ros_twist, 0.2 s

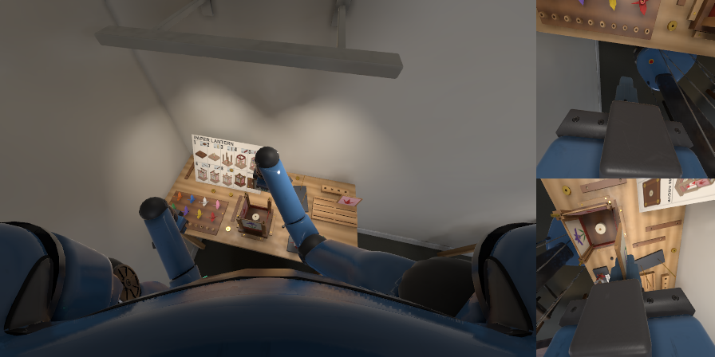R 485 15 300, 13 5 -99, 97 -23 11, 8. L 319 360 217, 0 1 -100, -28 -96 -1, 0. Base. Camera 99 0 965, 54 0 -84, 0 -100 0

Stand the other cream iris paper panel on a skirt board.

right_twist: {linear: {x: -0.005, y: 0.124, z: -0.038}, angular: {x: -0.13, y: 0.20, z: -0.02}}
right_gripper: {position: 0.000}
left_twist: {linear: {x: 0.000, y: 0.000, z: 0.000}, angular: {x: 0.00, y: 0.00, z: 0.00}}
left_gripper: {position: 0.000}
cmd_vel: {linear: {x: 0.000, y: 0.000}, angular: {z: 0.00}}
